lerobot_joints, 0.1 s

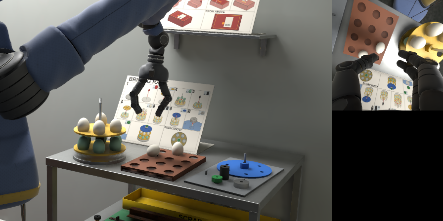R joints 125 5 -117 96 -65 40 43, 691 124 993, -14 -2 -99, -72 69 8, 53, tips 0 -38 176, 15 37 178, -15 37 178. Torso joints 563. Base. Camera -305 -1405 1358, 56 80 -20, 82 -57 4
{"j1.pos": 125.0, "j2.pos": 4.8, "j3.pos": -116.6, "j4.pos": 95.8, "j5.pos": -64.8, "j6.pos": 40.0, "j7.pos": 43.1, "grip.pos": 35, "thumb_x.pos": 0.0, "thumb_y.pos": -38.4, "thumb_z.pos": 176.3, "index_x.pos": 15.2, "index_y.pos": 36.8, "index_z.pos": 178.1, "middle_x.pos": -15.2, "middle_y.pos": 36.8, "middle_z.pos": 178.3, "t1.pos": 563.4, "forward.pos": 0.0, "left.pos": 0.0, "turn_left.pos": 0.0}

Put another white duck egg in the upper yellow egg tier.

{"j1.pos": 121.2, "j2.pos": 2.8, "j3.pos": -119.6, "j4.pos": 89.6, "j5.pos": -67.8, "j6.pos": 46.1, "j7.pos": 42.5, "grip.pos": 35, "thumb_x.pos": 0.0, "thumb_y.pos": -38.3, "thumb_z.pos": 176.3, "index_x.pos": 15.2, "index_y.pos": 36.8, "index_z.pos": 178.1, "middle_x.pos": -15.2, "middle_y.pos": 37.1, "middle_z.pos": 178.3, "t1.pos": 563.4, "forward.pos": 0.0, "left.pos": -0.1, "turn_left.pos": 0.0}
